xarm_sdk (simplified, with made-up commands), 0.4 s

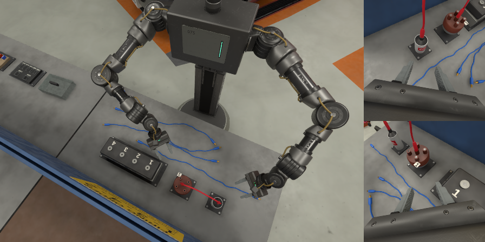R 591 -44 152, 43 49 -76, 76 -65 1, 56. L 626 374 159, 37 -48 -80, -80 -61 -1, 56. Base. Camera 799 177 1191, -37 -18 -91, -36 93 -4
right.set_servo_cartesian([591.2, -43.7, 152.4, 179.1, -40.9, 50.1])
right.set_gripper_position(434)
left.set_servo_cartesian([625.8, 373.8, 158.7, -179.6, -37.3, -52.9])
left.set_gripper_position(434)
base.move(0.0, 0.0, 0.0)

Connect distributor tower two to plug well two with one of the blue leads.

right.set_servo_cartesian([576.6, -118.3, 139.5, 179.4, -16.6, 62.9])
left.set_servo_cartesian([620.1, 418.4, 144.2, -180.0, -15.2, -67.5])
base.move(0.1, 0.0, 0.0)
